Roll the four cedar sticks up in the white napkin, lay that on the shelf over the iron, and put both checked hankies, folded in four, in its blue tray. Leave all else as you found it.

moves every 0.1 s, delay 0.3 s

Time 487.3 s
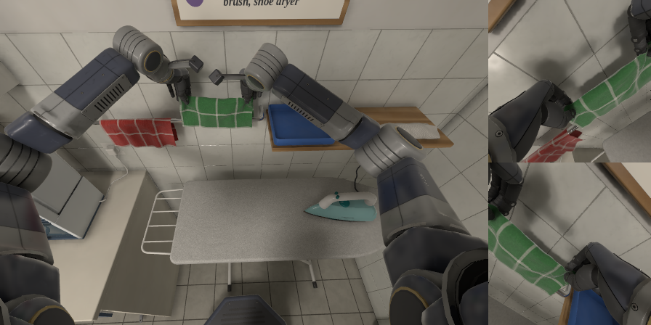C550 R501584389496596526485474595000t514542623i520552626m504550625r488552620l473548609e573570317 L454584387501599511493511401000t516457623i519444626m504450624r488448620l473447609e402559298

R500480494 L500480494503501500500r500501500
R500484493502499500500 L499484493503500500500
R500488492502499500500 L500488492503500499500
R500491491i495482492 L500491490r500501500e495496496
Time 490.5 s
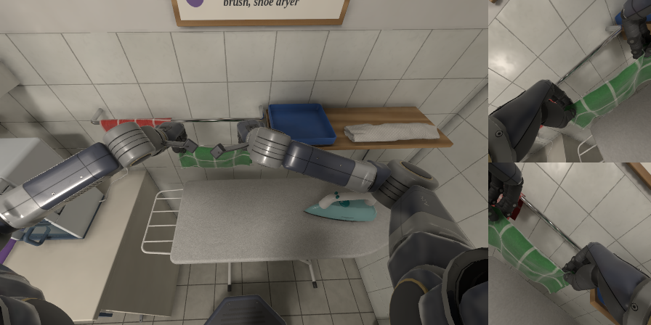C550 R500609358493595530479469593000t514542623i523551626m503549625r488552620l473548609e585587307 L452609355501597524493524403000t517457623i519444626m504450624r488456620l473447609e385579274

R500531499e499513491 L501531499501500500500e505517493
R501519498 L501518498
L501505498
hold
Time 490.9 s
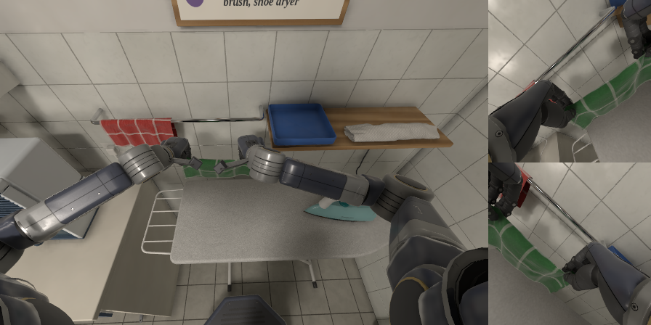C550 R500623358494595529479470593000t514542623i523551626m503549625r488552620l473548609e585594303 L452623355501597524493524403000t517457623i519444626m504450624r488456620l473447609e386587270

R500499499
hold
hold
hold
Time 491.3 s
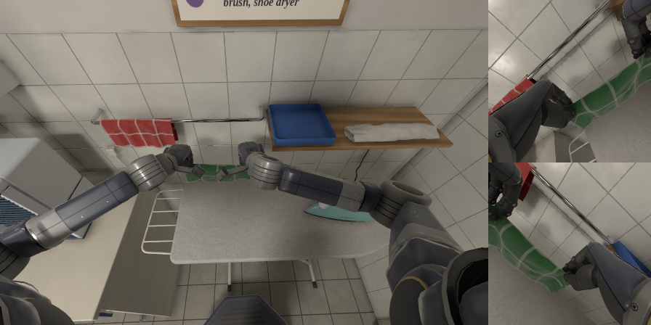C550 R500629358494596529479471593000t514542623i523551626m503549625r488552620l473548609e586596301 L453628355501597524493524403000t517457623i519444626m504450624r488456620l473447609e387590268

R501503499e499503501 L500503499e500503502
R501510498e499510501 L500510499e500510502
R501517499e499518501 L500517499e501518501
R501523499e499522500 L501522499e501523501
R500527499e499525498 L501527499e502525500
R500523499e499522499 L501524498e501523500
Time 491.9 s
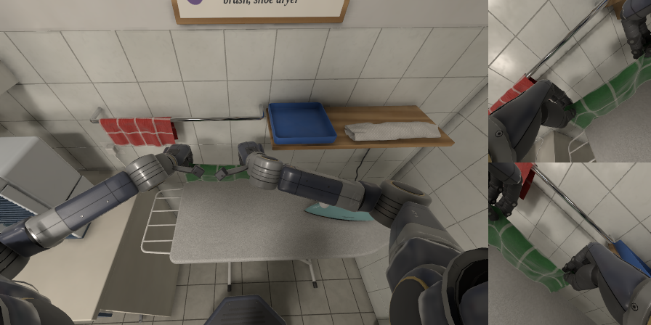C550 R500629358494596529479471593000t514542623i523551626m503549625r488552620l473548609e586596302 L452628355501597524493524403000t517457623i519444626m504450624r488456620l473447609e387590269

R501520498e499520500 L500520498e501521501
R501519498e499520501 L500518498e500520502
R501520499e499521501 L500520499e501521502
R500520499e499521501 L501520499e501521502
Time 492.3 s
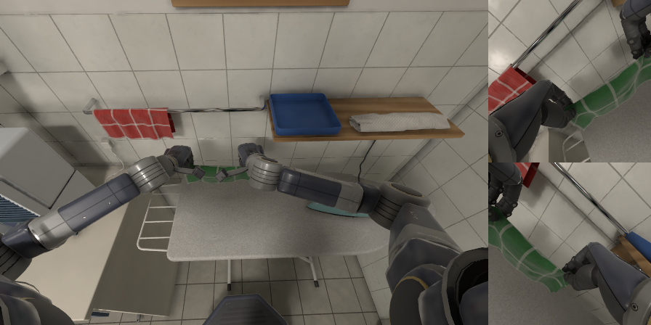C550 R500630358494596529479471593000t514542623i523551626m503549625r488552620l473548609e586597301 L453630355501597524494524403000t517457623i519444626m504450624r488456620l473447609e387591268

R500516499e499518502 L501516499e500518503
R501508499e499512503 L501508499e500511503
hold
hold
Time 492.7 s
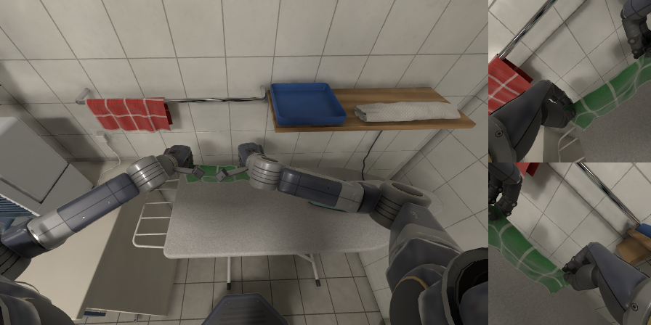C550 R500630358494596529479471593000t514542623i523551626m503549625r488552620l473548609e586597301 L453630355501597524494524403000t517457623i519444626m504450624r488456620l473447609e387591268

hold
hold
L500500499
hold
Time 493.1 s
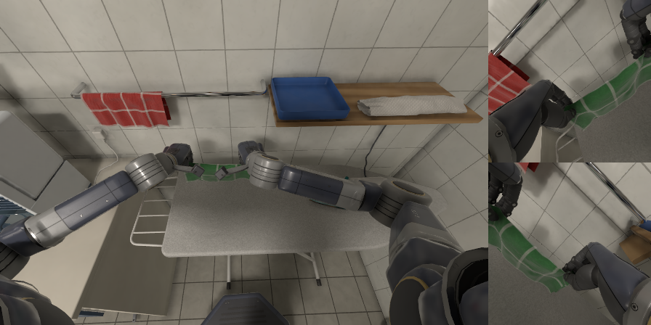C550 R500628358494596529479471593000t514542623i523551626m503549625r488552620l473548609e586596302 L453628355501597524493524403000t517457623i519444626m504450624r488456620l473447609e387590269

R500500499
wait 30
R501508501 L500508502
R501516504 L499517504
R501518504 L500520503
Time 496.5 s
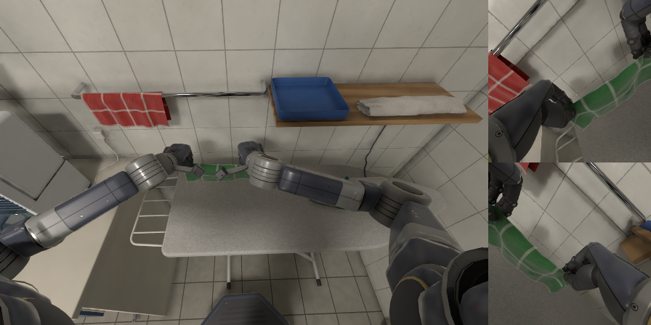C550 R500628358494596529479471593000t514542623i523551626m503549625r488552620l473548609e586596302 L453628355501597524493524403000t517457623i519444626m504450624r488456620l473447609e387590269

R501516502 L500518502
R501515500 L500516500
R501514499e499503498 L500514498m501506497e503505498
R501512496501500500500 L501512496501500500500e502505496
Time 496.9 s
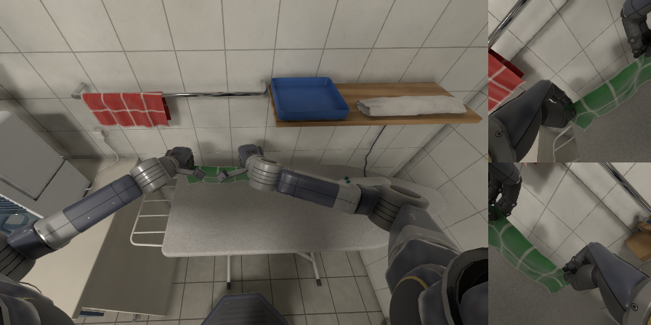C550 R500634360494596529479471593000t514542623i523551626m503549625r488552620l473548609e585599300 L452634356501597524493524403000t517457623i519444626m504450624r488456620l473447609e388593268

R501511494 L501511494502500500500e503509492
R501511490501500500500 L501510490502500500500e502511488
R501509487502500500500 L501509487502500500500e502511486
R501509486 L501509486503500500500e502510485
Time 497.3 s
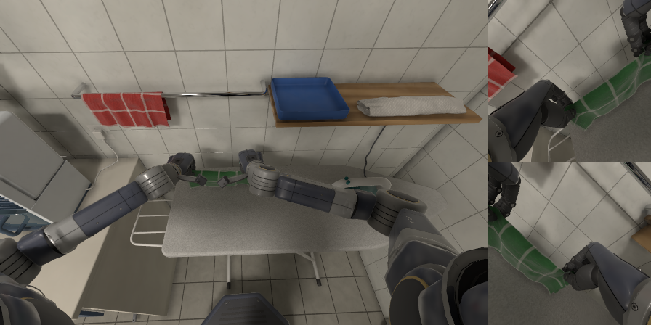C550 R500640360494595529479470593000t514542623i523551626m503549625r488552620l473548609e585601298 L452641356501597525493525403000t517457623i519444626m505450624r488456620l473447609e390597266

R501509486501500501500 L502508485
R501510486 L502509486502500500500
R502510487501500500500 L501509487
R501510487 L501509487501500500500
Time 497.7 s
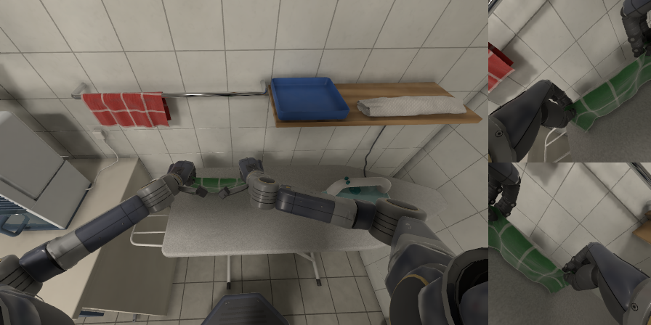C550 R500645355494595531479468592000t514542623i523551626m503549625r488552620l473548609e586604294 L452646352501596528493528404000t517457623i519444626m505450624r488456620l473447609e390602259

R501510487 L501509487501500500500
R501510486 L502510486501500499500
R502510486 L501509485501500500500
R502510486501500500500e502504494 L501508486501500500500
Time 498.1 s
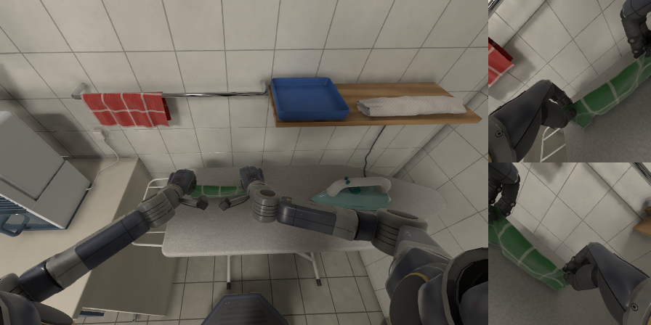C550 R500650350493594532479467592000t514542623i523551626m503549625r488552620l473548609e587608290 L453650346501595530493530405000t517456623i519444626m505450624r488456620l473447609e391606252

R502509487e502503495 L501508487502500500500
R501509488e501504493 L501508487
R501509487e500504493 L501507487501500500500
R501509487e501503494 L501507487
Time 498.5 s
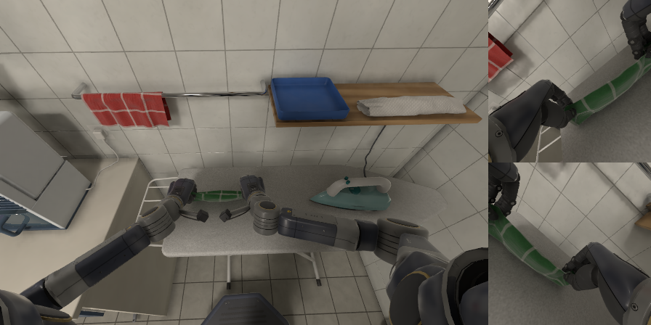C550 R501654344493594533479466592000t514542623i523551626m503549625r488552620l473548609e588611286 L453654341502595532494532406000t517456623i519444626m505450624r488456620l473447609e393608245

R501509487499500500500e501503495 L502506488501500500500
R501509488e500503496 L502505488
R501508488499500500500e500502496 L502505488501500500500
R501508488499500500500e500502496 L502505489
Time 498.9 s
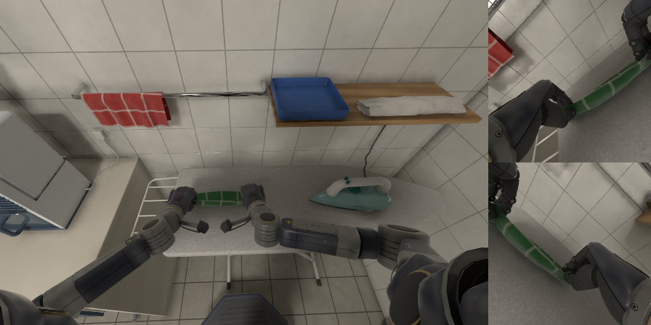C550 R501659339493594533479466592000t514542623i523551626m503549625r488552620l473548609e588612283 L454658335502594534494534406000t517456623i519444626m505450624r488456620l473447609e394610239

R501508488499500500500 L502504490501500500500
R501507490 L502503491e500499495
R501506491499500499500 L503502492501500500500e497497499
R501506492498500499500 L502500493502500500500e496496501
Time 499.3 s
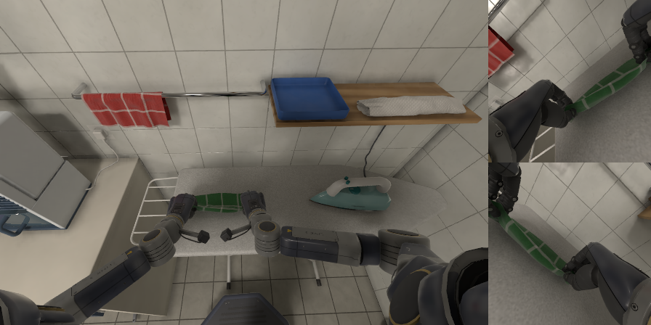C550 R502663334493595532479467592000t514542623i523551626m503549625r488552620l473548609e589613281 L454660331502593536494536407000t517456623i519444626m505450624r488456620l473447609e395611234

R501506494498500500500 L501500494502500500500e496496501
R501505494498500500500 L501500495e496497502
R501504495 L502499496501500500500e497497503
R501504496499500500500 L503498496502500500500e497497504
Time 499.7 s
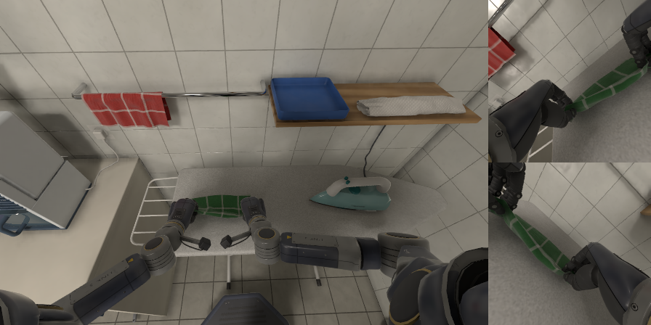C550 R502666330494595530479469593000t514542623i523551626m503549625r488552620l473548609e589614280 L455661327502593538494538408000t518456623i519443626m505450624r488456620l473447609e394610232

R501504496499500500500 L502498497502500500500e497497504
L501499498e498498503
hold
hold
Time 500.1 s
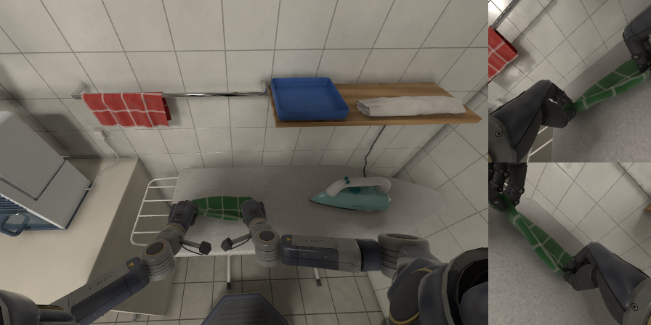C550 R502668328494596528479471593000t514542623i523551626m503549625r488552620l473548609e589614279 L456661326502592540494540408000t518456623i519443626m505451624r488456620l473447609e393608233

hold
hold
R500499498498500499500t504523490i496485493m501494496r500501501l500501500
R500499497496500499500t502508496i498497498m501503499r500507501l499508501
R500500497495500499500t501492500i497510500m501513500r500510501l498515501
